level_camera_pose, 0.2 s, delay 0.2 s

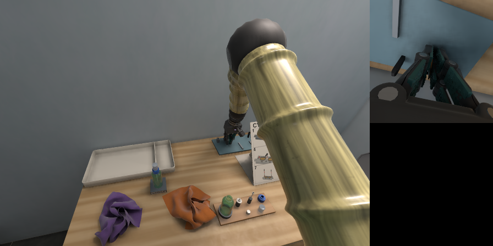R 262 645 713, -3 99 14, -98 0 -21, 8. Base. Camera 677, 0 59 81, 100 0 0
R565661428497599514402500479008 B500500500

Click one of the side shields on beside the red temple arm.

R565652427497599514402500479000
